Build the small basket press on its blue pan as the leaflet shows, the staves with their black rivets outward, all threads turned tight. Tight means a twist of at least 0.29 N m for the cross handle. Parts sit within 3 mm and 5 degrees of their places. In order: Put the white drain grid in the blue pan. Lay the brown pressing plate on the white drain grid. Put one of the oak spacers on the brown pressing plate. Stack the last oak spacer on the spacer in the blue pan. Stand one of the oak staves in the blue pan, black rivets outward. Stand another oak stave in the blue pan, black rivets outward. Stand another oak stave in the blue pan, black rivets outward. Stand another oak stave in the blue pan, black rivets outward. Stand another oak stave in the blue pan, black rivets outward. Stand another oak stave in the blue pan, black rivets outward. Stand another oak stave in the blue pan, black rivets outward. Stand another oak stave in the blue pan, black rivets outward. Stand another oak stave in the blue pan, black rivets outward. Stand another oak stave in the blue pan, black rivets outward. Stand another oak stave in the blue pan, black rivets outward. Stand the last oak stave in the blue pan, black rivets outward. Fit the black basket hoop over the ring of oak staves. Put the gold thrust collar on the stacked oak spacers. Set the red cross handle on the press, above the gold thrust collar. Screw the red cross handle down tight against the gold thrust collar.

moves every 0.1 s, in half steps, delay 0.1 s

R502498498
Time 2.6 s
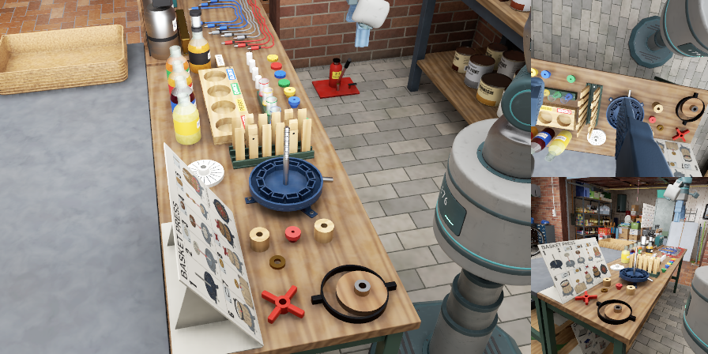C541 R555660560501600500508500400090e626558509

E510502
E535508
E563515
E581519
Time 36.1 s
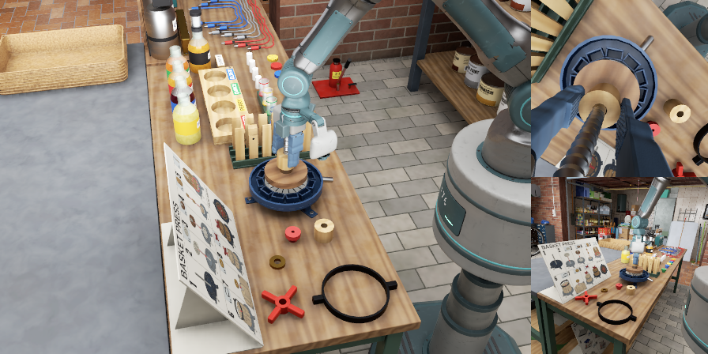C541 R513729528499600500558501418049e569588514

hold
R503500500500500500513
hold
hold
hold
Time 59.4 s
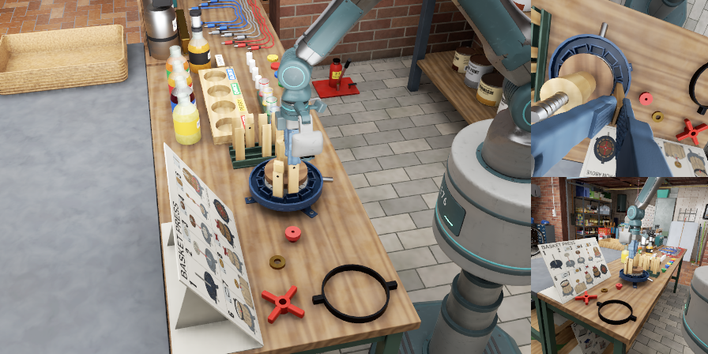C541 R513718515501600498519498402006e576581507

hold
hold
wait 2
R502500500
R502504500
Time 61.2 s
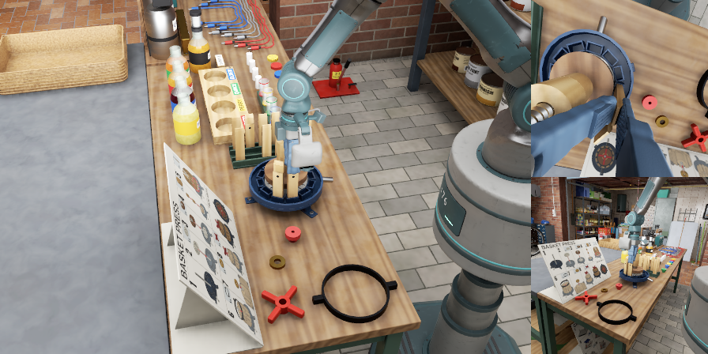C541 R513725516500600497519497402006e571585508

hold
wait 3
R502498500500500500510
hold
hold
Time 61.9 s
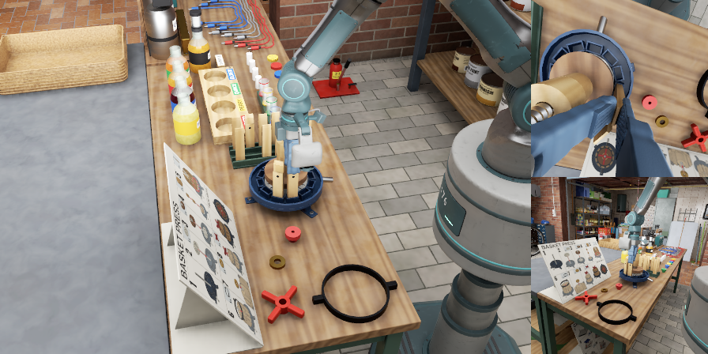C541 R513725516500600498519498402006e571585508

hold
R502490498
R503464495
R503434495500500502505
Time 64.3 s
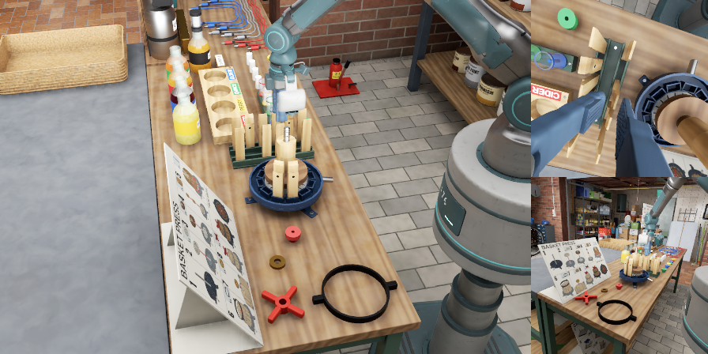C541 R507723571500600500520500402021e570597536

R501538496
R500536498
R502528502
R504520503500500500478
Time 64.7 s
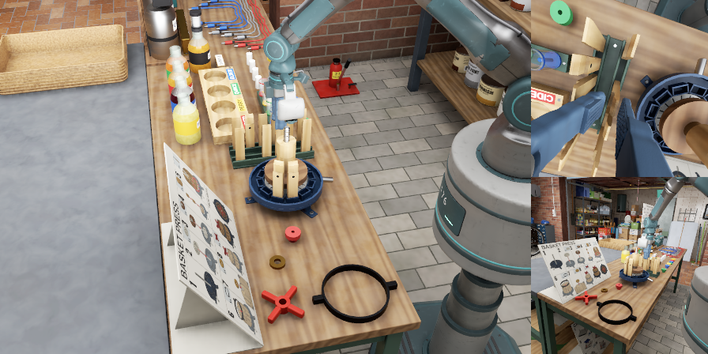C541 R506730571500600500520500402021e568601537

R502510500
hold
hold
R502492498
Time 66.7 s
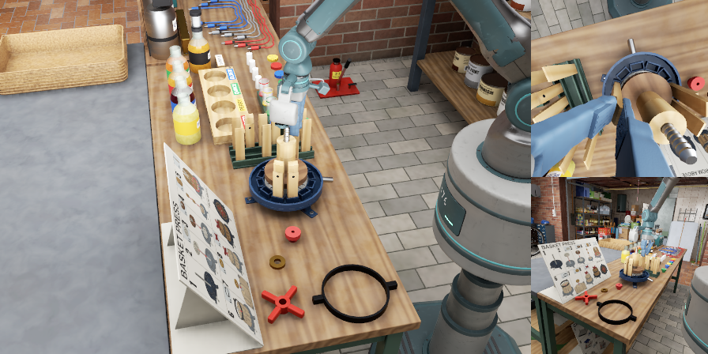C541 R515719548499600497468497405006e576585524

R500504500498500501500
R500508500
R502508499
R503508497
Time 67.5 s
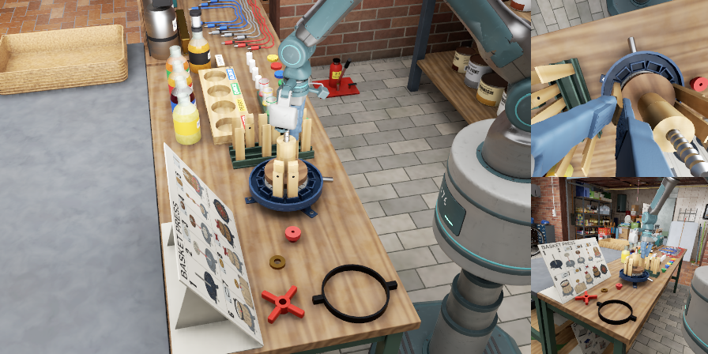C541 R514722548499600497468496405006e574587525

R504508499
R503508497
R501506497
R501502497
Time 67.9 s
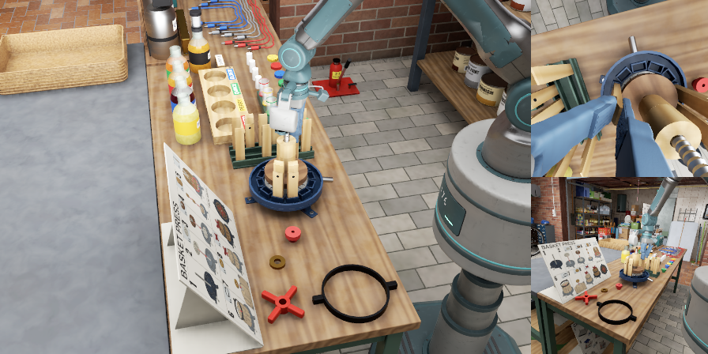C541 R514724548499600497468496405006e573588526

hold
R502498499
hold
hold
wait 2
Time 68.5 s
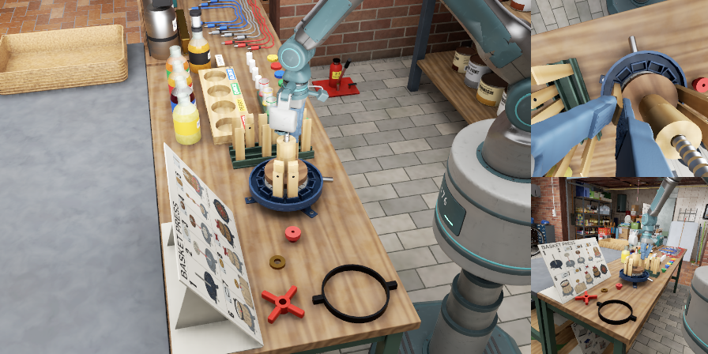C541 R514724548499600496468496405006e573588526

hold
R501498497500500500510
hold
hold
hold
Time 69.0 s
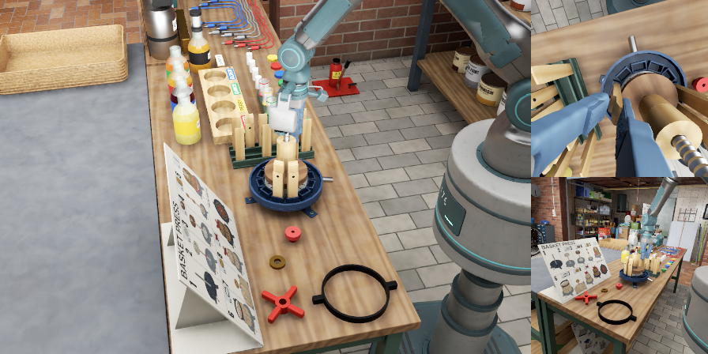C541 R514724548499600496468496405016e573588526

R503482497
R503456495
R504440499501498502505
R508444510503494501500
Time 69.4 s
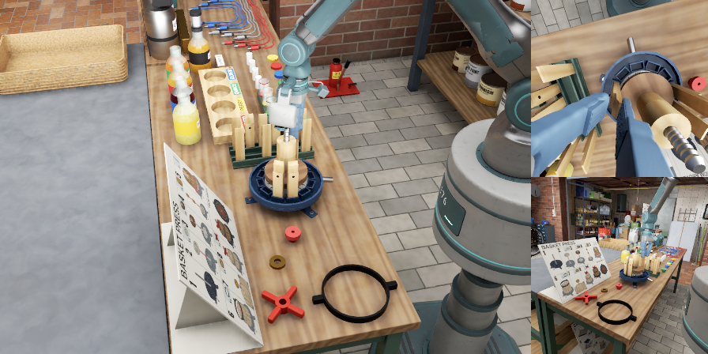C541 R514719548499600496468496405016e575586525

R519462538502482499500
R533480572501468497500
R544504594501456498500
R546526601504450499500
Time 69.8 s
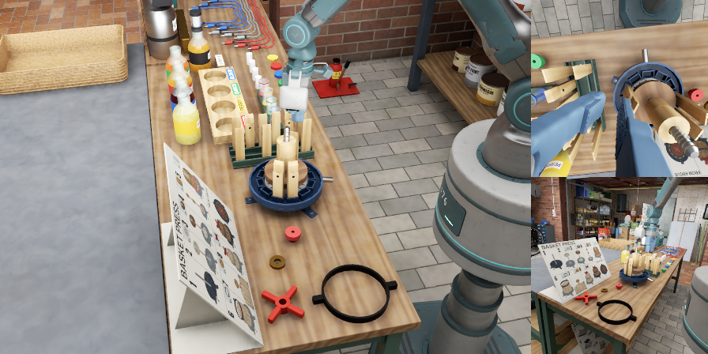C541 R519713558499600497484497401021e580582527

R541544586506450499500
R529550560506458500500
R516538531504472500500
R506516511
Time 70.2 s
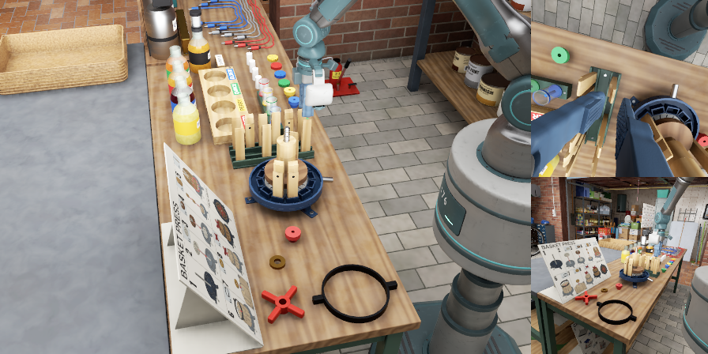C541 R526722574500600499517499401021e580587537

hold
R502498498502500500500
R502498498
hold
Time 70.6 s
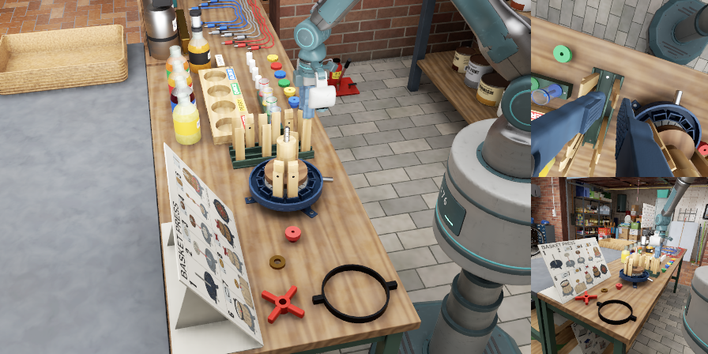C541 R526723575500600500520500402021e580589539

R502504498
R502518498
R502532498
R502536498
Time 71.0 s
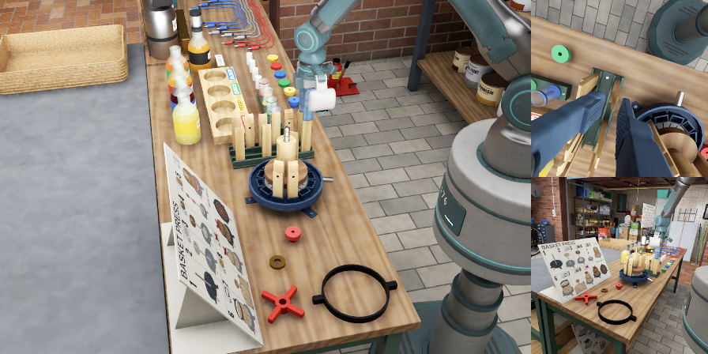C541 R526726575500600500520500402021e579590539

R502534500
R502526500
R502516500500500500478
hold
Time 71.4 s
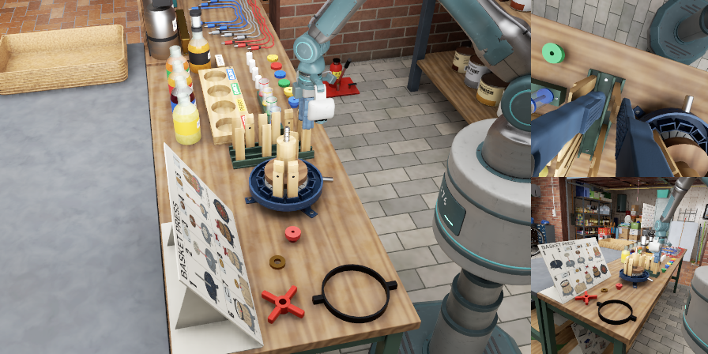C541 R526733576500600500520500402021e576594541

hold
R502498498
hold
hold
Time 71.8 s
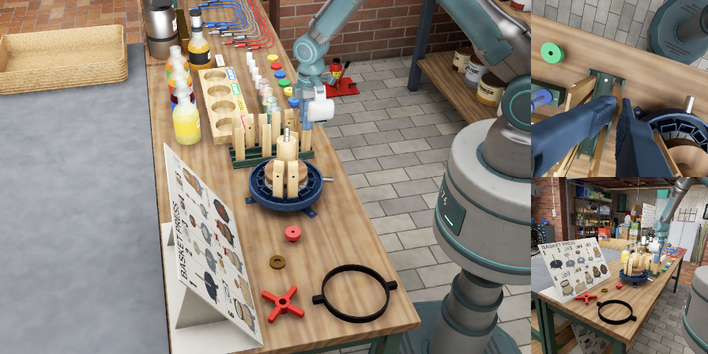C541 R526734576500600500520500402006e575595542

R502482498
R502456498
R502432488500510500500
R502424470500528500500
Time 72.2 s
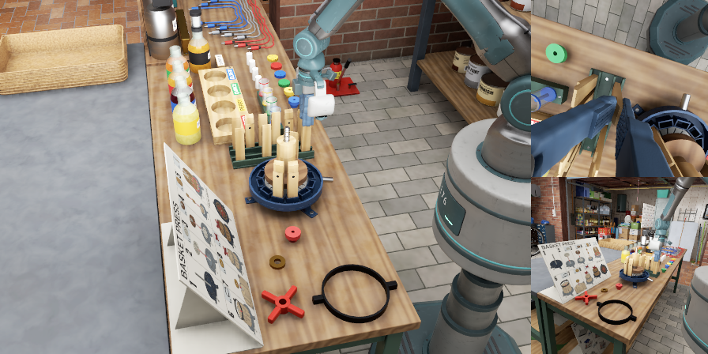C541 R526728576500600500519500402006e577593541

R502430447500546500500
R504442428498558500500
R502462412496564500500
R495482402496566502500
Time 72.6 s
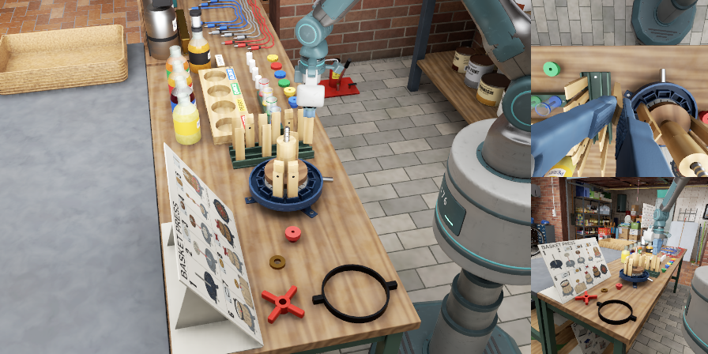C541 R526715564500600500484500401006e583583532

R486500405496568501500
R478510419496568501500
R481516443496562502500
R489518469497550502500
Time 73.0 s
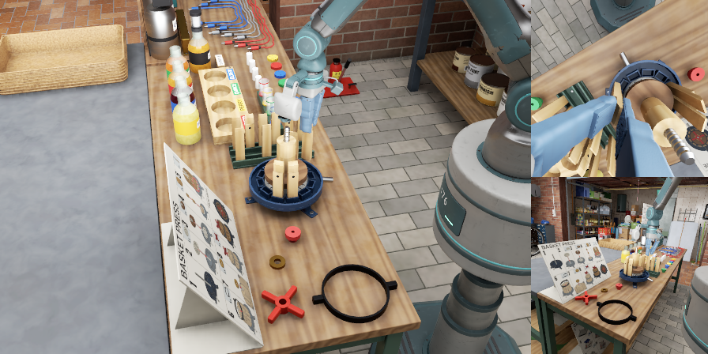C541 R523716546499600499440498420006e582580523

R497512487498532501500
R501504496500514503500
hold
hold
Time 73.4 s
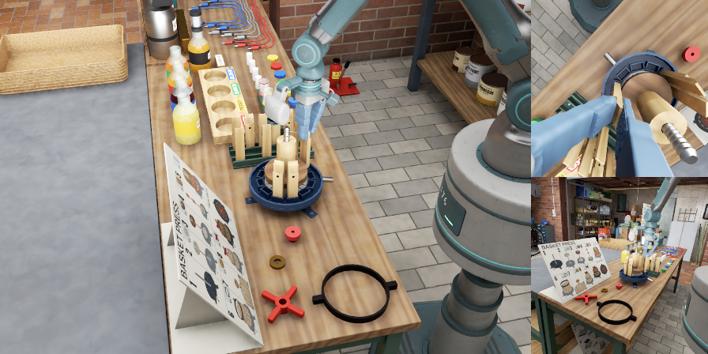C541 R522719544497600498425497434006e580581522

R501498499
R501500499
R501504499500500497500
R501506499
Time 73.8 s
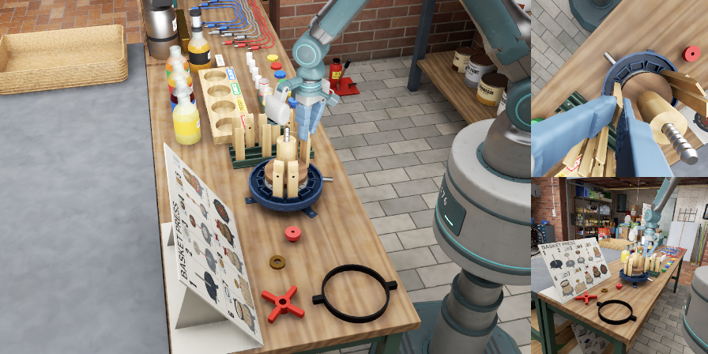C541 R521719544497600498425497434006e580581522

R501508499
R501506499
R501506499
R501508499
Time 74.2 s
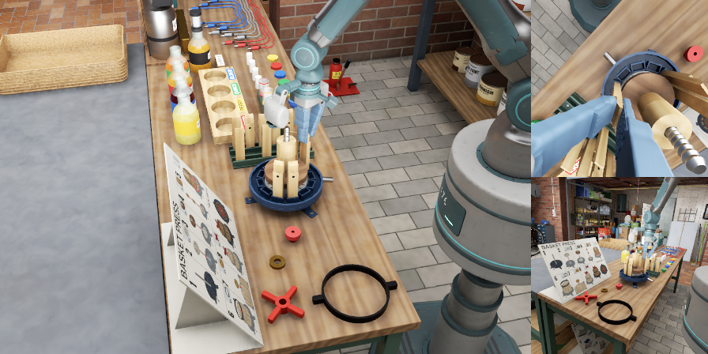C541 R521721544498600498425498434006e578582522

R503508497
R504508498
R504506498
R501506499
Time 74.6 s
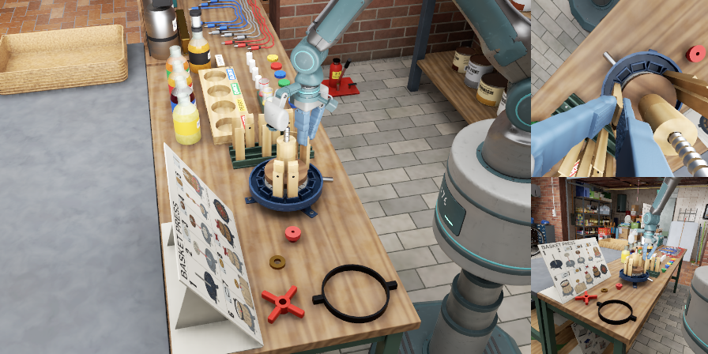C541 R521723544498600498425498434006e577583523

R501506499
R501506499
hold
R501498499
hold
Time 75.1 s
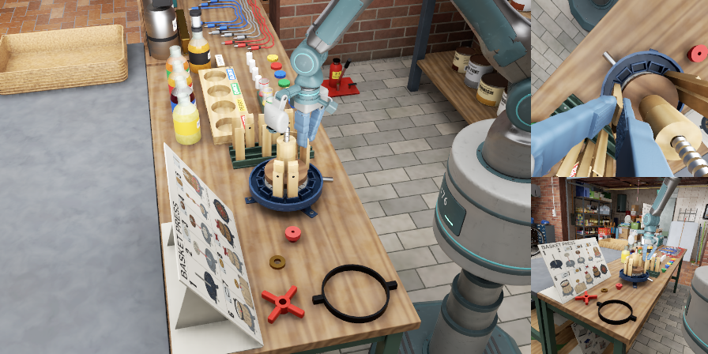C541 R521724544498600498425498434006e576584523

hold
hold
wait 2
R504498498501500501510
hold
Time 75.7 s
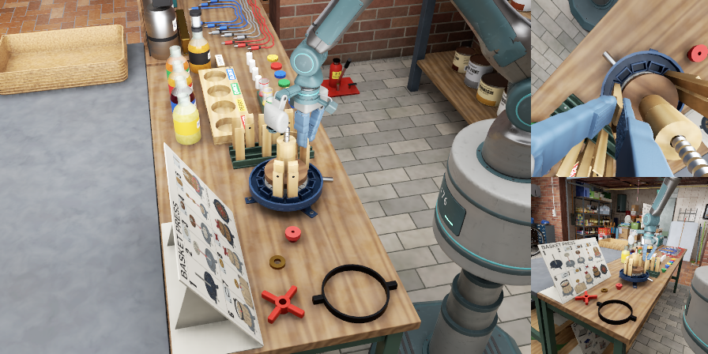C541 R521724544498600498425498434006e576584523

hold
hold
R500482497
R498458496
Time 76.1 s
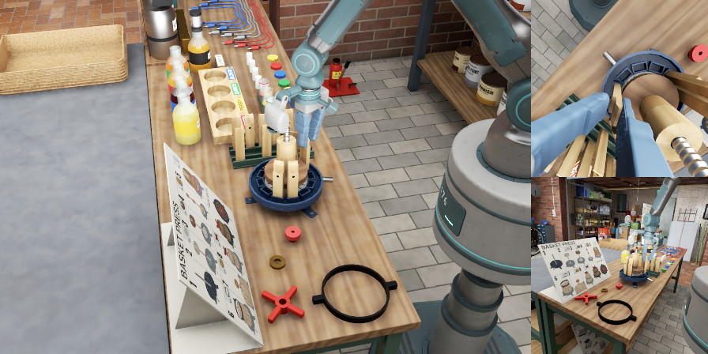C541 R521724544498600499425498434016e576584523

R497442500500498500505
R501446511500492500500
R503456538500480500500
R505464571500462500500
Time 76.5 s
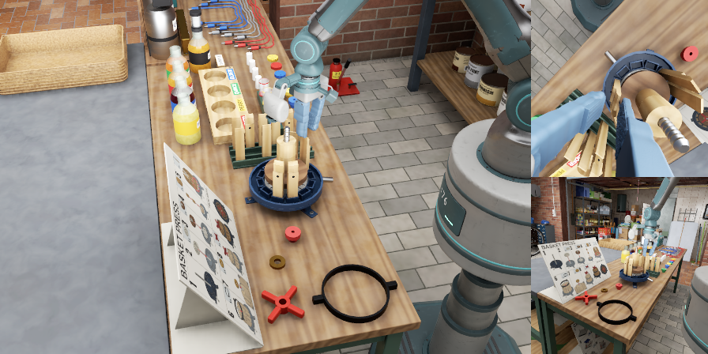C541 R521715544498600499427498432021e581580521

R507476596501448499500
R512490609502440499500
R512508612503438498500
R510526607504438498500
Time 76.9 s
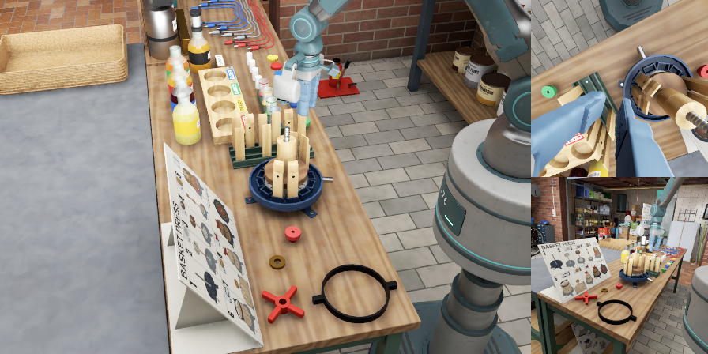C541 R522710560499600498449498414021e584581530

R508540595504438499500
R507544585504438499500
R504540562504444499500
R503534536504456500500
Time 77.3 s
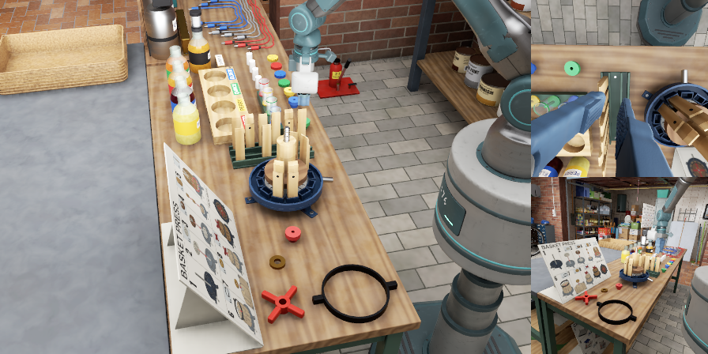C541 R523718584500600499497499400021e581590542

R501522514502472502500
R502508502502488502500
hold
hold
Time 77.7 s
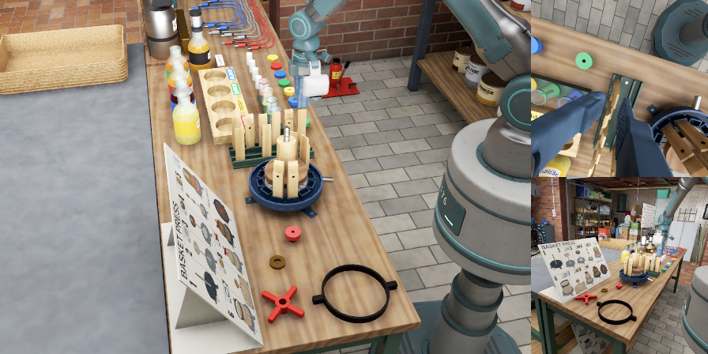C541 R523723589500600499520499402021e579594546

hold
R502512498
R502526498
R502536498
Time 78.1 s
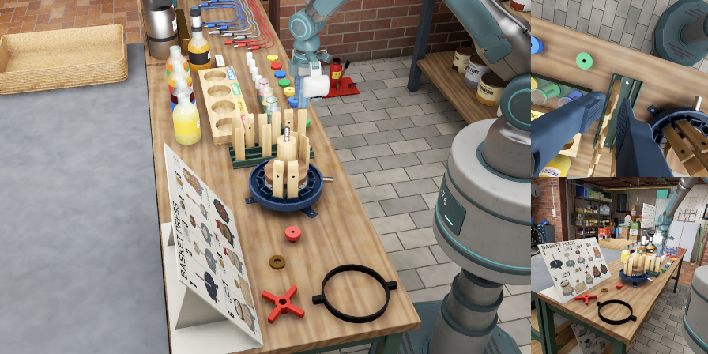C541 R523724589500600500520500402021e579594546

R500536500
R502530500
R502522500500500500478
R502510500
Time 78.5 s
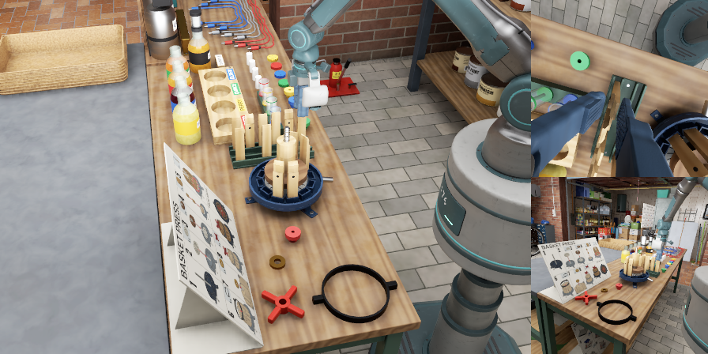C541 R523732589500600500520500402021e576599548

hold
hold
R502492498
R502466498
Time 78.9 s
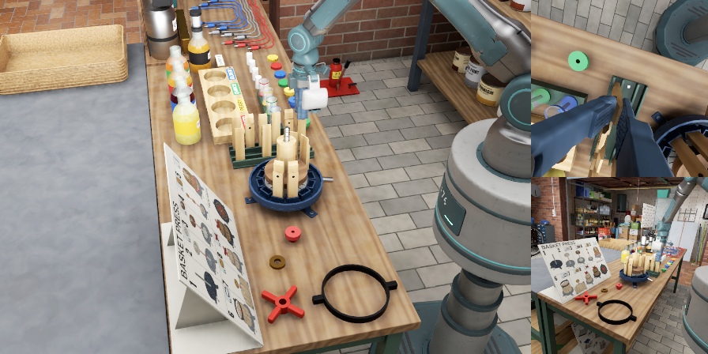C541 R523734589500600500520500402006e575600549

R502434498502498500500
R503400495502496500500
R507382487500492500500
R510376474498482500500
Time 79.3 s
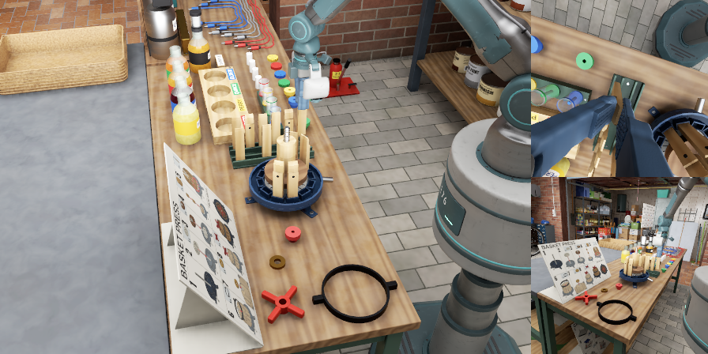C541 R523722589500600500521500402006e579593545

R512384458499472498500
R508398436499458498500
R502412416499448497500
R482428402498446499500
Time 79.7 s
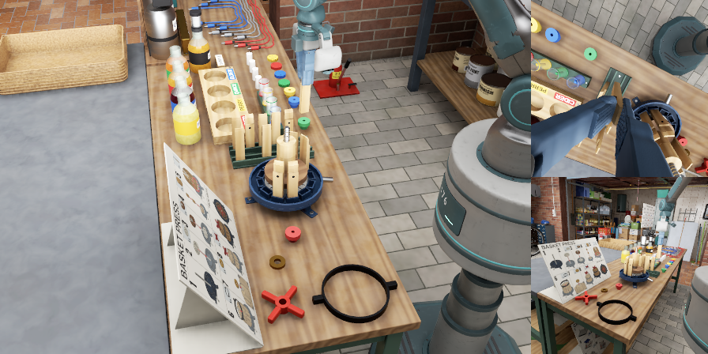C541 R525698581500600500540500408006e589580535

R462442398498450499500
R441454400498456499500
R429462404498460499500
R424476406497462500500
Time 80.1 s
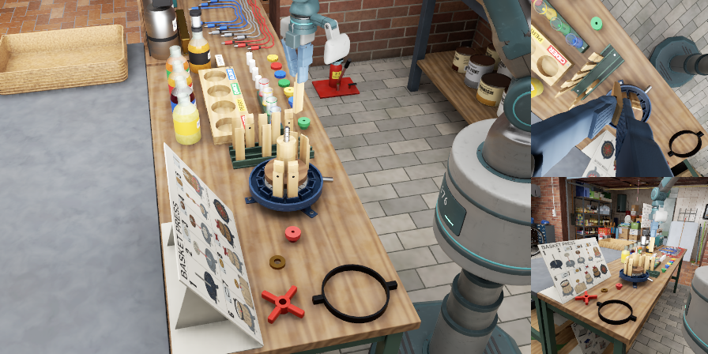C541 R517686561501600500570499428006e590574523

R424492404498462501500
R432514411498458501500
R443536418498452501500
R459568434498446501500
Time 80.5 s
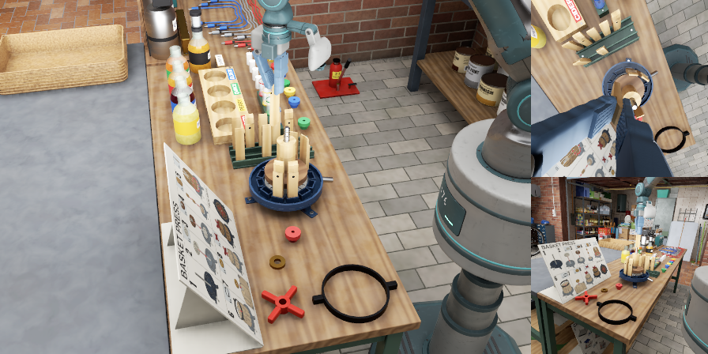C541 R502684542502600500587498451006e582578516

R472592447500440500500
R482608464500438500500
R491612477500440500500
R499598488500450500500
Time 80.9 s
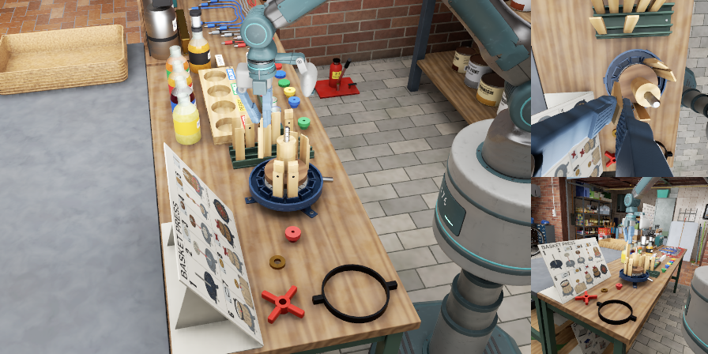C541 R495699532503600500599497486006e571586513

R502574496500462502500
R502538498500480502500
hold
hold
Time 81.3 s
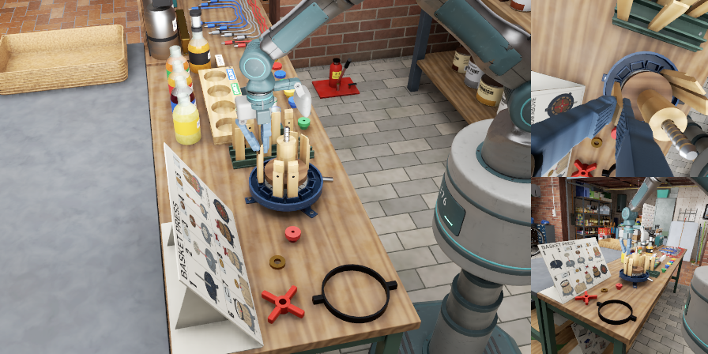C541 R494719530503600500598497520006e564594514

hold
R502498498
R502502500500500498500
R504506501
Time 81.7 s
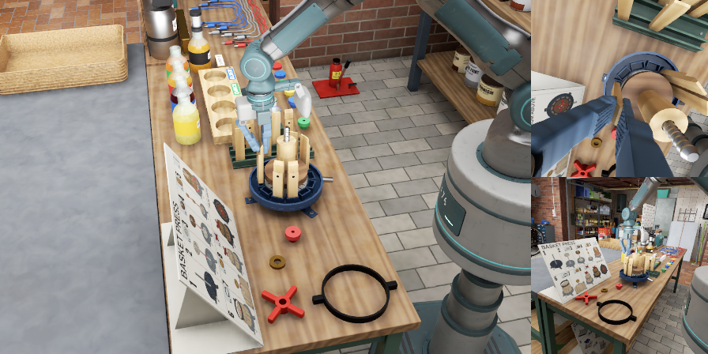C541 R494718530503600500598497519006e564594514

R504508499500500498500
R502508498
R502508498
R502508498
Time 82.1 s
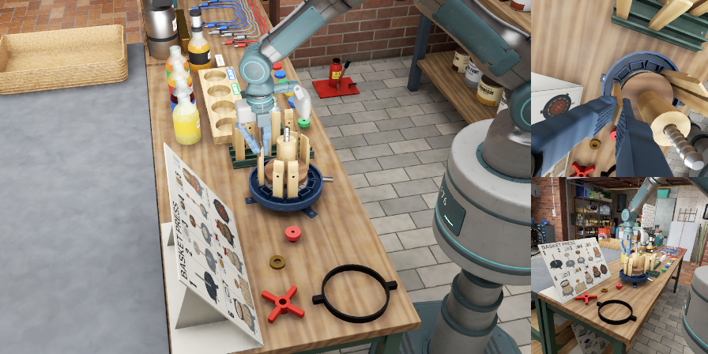C541 R494720530504600500598496519006e563595514

R502508498
R502506498
R502506498
R502506498
